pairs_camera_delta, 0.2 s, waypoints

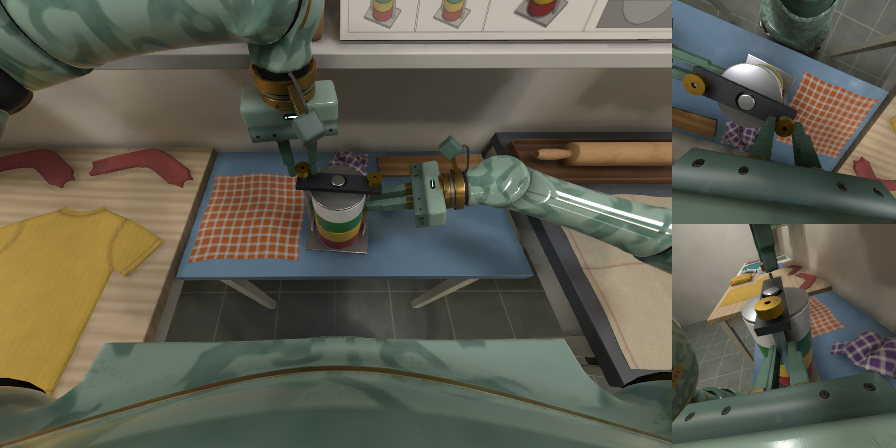R 71 -45 433, -94 10 33, 8 -87 48, 13. L -55 -94 367, 0 49 87, -99 12 -6, 24. Base. Camera 506, 0 -48 -88

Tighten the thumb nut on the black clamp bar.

R: position x=+0 y=+1 z=+0 rotation rx=+0.4 ry=+0.1 rz=-0.5 grip=-4 | L: position x=+0 y=+3 z=+1 rotation rx=+0.1 ry=-0.4 rz=+0.2 grip=-10 | base forward=+0 left=+0 turn_left=+0.0
